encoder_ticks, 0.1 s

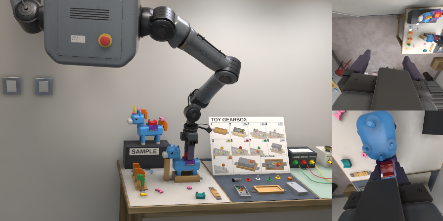R joints 28 58 -68 85 -52 -25 -2, 349 -397 125, 0 0 -100, 97 24 0, 42. L joints 148 23 -125 136 -47 32 -162, 320 108 591, 0 0 -100, 0 -100 0, 94. Torso joints 711. Base. Camera -1589 -297 838, 97 1 -25, 3 -100 6
2368,2710,1271,3014,1460,1769,2022,42,3734,2314,625,3594,1510,2407,205,94,711,0,0,2048

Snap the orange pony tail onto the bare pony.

2372,2723,1277,3038,1444,1766,2036,42,3733,2314,625,3594,1510,2407,205,94,711,0,0,2048
